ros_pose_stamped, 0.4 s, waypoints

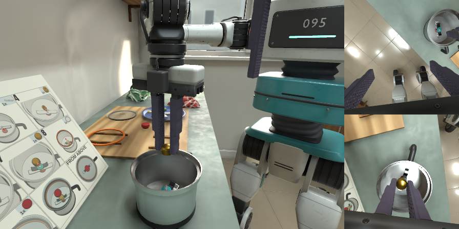R 524 -161 139, -1 0 -100, -25 97 0, 24. L 466 45 302, 0 0 -100, 0 -100 0, 128. Base. Camera 786 82 334, -71 -62 -33, -66 75 1
right_pose: {position: {x: 0.5240, y: -0.1605, z: 0.1385}, orientation: {x: 0.124, y: -0.992, z: 0.001, w: 0.005}}
right_gripper: {position: 0.0239}
left_pose: {position: {x: 0.4656, y: 0.0448, z: 0.3017}, orientation: {x: -1.000, y: 0.000, z: -0.001, w: 0.000}}
left_gripper: {position: 0.1280}
base: {forward: 0.0000, left: 0.0000, turn_left: 0.000}

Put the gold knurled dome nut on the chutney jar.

right_pose: {position: {x: 0.5425, y: -0.1472, z: 0.1025}, orientation: {x: 0.239, y: -0.971, z: 0.002, w: -0.001}}
right_gripper: {position: 0.0000}
left_pose: {position: {x: 0.4655, y: 0.0448, z: 0.3014}, orientation: {x: -1.000, y: 0.000, z: 0.000, w: 0.000}}
base: {forward: 0.0001, left: 0.0000, turn_left: 0.000}
